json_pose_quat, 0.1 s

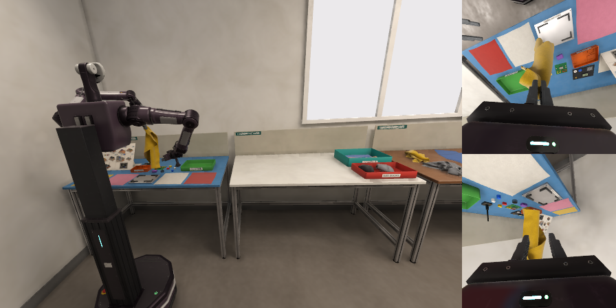R 415 -179 1068, 50 77 -40, -84 54 0, 40. L 568 28 1305, 22 -11 -97, 44 90 0, 5. Base. Camera -959 -853 1512, 95 10 -29, 8 -99 -6
{"right": {"position": [0.415, -0.179, 1.068], "rotation": [0.479, -0.400, 0.736, 0.262], "gripper": 0.040}, "left": {"position": [0.568, 0.028, 1.305], "rotation": [0.119, 0.224, 0.967, -0.027], "gripper": 0.005}, "base": [0.000, 0.000, 0.000]}

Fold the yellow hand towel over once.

{"right": {"position": [0.415, -0.180, 1.068], "rotation": [0.480, -0.400, 0.736, 0.262]}, "left": {"position": [0.568, 0.028, 1.306], "rotation": [0.119, 0.225, 0.967, -0.027], "gripper": 0.000}, "base": [0.002, -0.029, 0.000]}
